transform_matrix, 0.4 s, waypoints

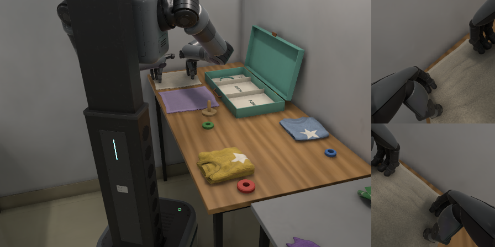R 646 -68 18, 1 0 -100, 88 48 1, 40, tips 17 17 124, 26 74 125, 6 73 124, -15 72 121. L 563 94 19, 0 0 -100, -89 -46 0, 38, tips 17 -19 124, 26 -74 125, 6 -73 124, -15 -72 121. Base. Camera -1123 -586 725, 83 27 -48, 28 -96 -5
right matrix: -0.478 0.878 0.007 0.646 0.879 0.478 0.002 -0.068 -0.002 0.007 -1.000 0.018; gripper: 0.040; thumb: 0.017 0.017 0.124; index: 0.026 0.074 0.125; middle: 0.006 0.073 0.124; ring: -0.015 0.072 0.121
left matrix: 0.465 -0.885 0.003 0.563 -0.885 -0.465 -0.002 0.094 0.003 -0.001 -1.000 0.019; gripper: 0.038; thumb: 0.017 -0.019 0.124; index: 0.026 -0.074 0.125; middle: 0.006 -0.073 0.124; ring: -0.015 -0.072 0.121
base: 0.000 0.000 0.000

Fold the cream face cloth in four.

right matrix: -0.477 0.879 0.005 0.646 0.879 0.477 0.001 -0.069 -0.002 0.005 -1.000 0.016; gripper: 0.027; thumb: 0.017 0.023 0.124; index: 0.025 0.066 0.125; middle: 0.006 0.066 0.124; ring: -0.013 0.062 0.121
left matrix: 0.466 -0.885 -0.003 0.563 -0.885 -0.466 -0.003 0.094 0.002 0.004 -1.000 0.016; gripper: 0.025; thumb: 0.017 -0.026 0.124; index: 0.026 -0.066 0.125; middle: 0.006 -0.067 0.124; ring: -0.015 -0.066 0.121
